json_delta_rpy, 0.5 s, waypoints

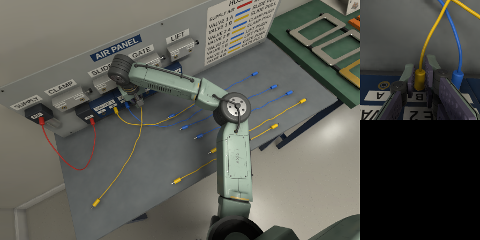R 821 43 99, 18 0 -98, -3 100 0, 13. Base. Camera 337 38 753, 42 -15 -89, -48 -88 -8

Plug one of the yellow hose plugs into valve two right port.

{"arm": {"position": {"x": -1.4, "y": 0.0, "z": 0.9}, "grip": 0.23}, "base": {"forward": -0.3, "left": 0.0, "turn_left": 0.0}}
